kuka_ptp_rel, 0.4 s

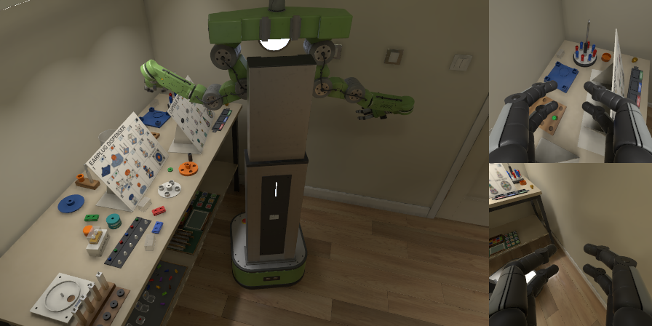R joints 88 7 56 14 105 -144 25, 265 -546 160, 67 51 -54, 60 -80 0, 40, tips 18 -28 147, 18 28 146, -18 28 146, -18 -28 147. L joints 75 -33 86 65 81 -116 66, 352 562 330, 71 10 -69, 5 -99 -9, 40, tips 18 28 146, 18 -28 147, -18 -28 146, -18 28 146. Torso joints 822. Base. Camera -1287 227 1150, 76 -6 -64, -8 -100 -1

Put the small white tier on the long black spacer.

R: PTP_REL {A1 -0.27, A2 0.28, A3 -0.48, A4 0.19, A5 -0.31, A6 0.42, A7 -0.10}
R: GRIP(40.4)
L: PTP_REL {A1 -0.46, A2 0.06, A3 -0.11, A4 0.08, A5 -0.47, A6 0.30, A7 0.12}
L: GRIP(39.3)
SET_base({forward -111.3, left 17.1, turn_left 13.37})
